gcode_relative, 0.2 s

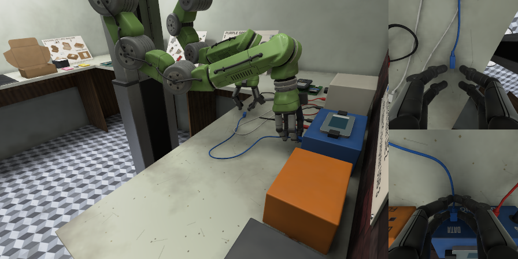R 598 -23 897, 25 -1 -97, -1 100 -1, 0, tips 18 -4 146, 18 6 146, -18 13 146, -18 -12 146. L 361 144 888, -1 0 -100, -95 -30 0, 21, tips 18 19 147, 18 -19 146, -18 -19 147, -18 19 147. Base. Camera 726 -621 1244, -57 66 -48, 78 63 -7

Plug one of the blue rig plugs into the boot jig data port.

T1 G91 G1 X0.4 Y-0.2 Z-0.4 A0.0 B0.0 C0.0 S15.8
T1 M100 (thumb) -0.1 -26.8 7.8
T1 M100 (index) 0.0 33.7 12.8
T1 M100 (middle) 0.0 29.3 12.2
T1 M100 (ring) 0.0 -30.1 12.1
T2 G91 G1 X1.7 Y0.5 Z-16.4 A0.0 B0.0 C0.0 S18.5
T2 M100 (thumb) 0.0 -2.2 0.2
T2 M100 (index) 0.0 2.2 0.0
T2 M100 (middle) 0.0 3.0 0.0
T2 M100 (ring) 0.0 -3.0 0.0
M100 (base) 0.3 -0.1 0.0
